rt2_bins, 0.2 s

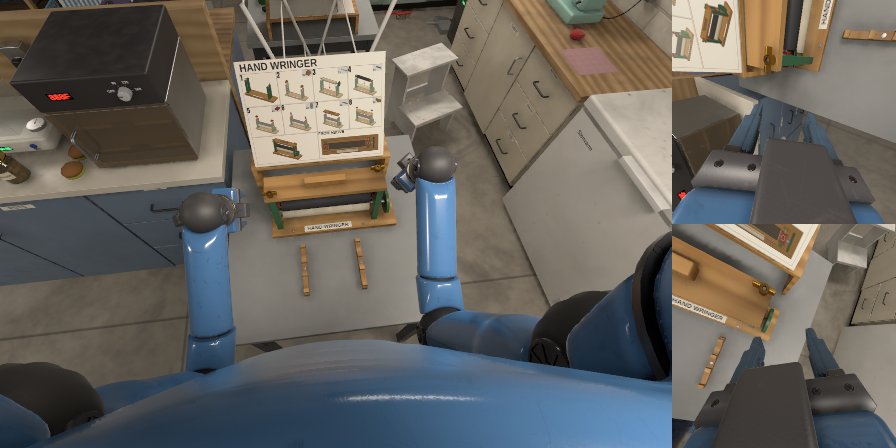R 566 -252 278, 54 -4 -84, 49 -79 35, 60. L 513 186 278, 54 -3 -84, -84 7 -54, 60. Base. Head -7 62. Camera 93 -7 930, 47 -6 -88, -12 -99 0

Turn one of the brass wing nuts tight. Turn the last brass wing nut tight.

0 127 128 128 128 127 129 92 128 128 128 127 127 129 93 128 128 128 128 128
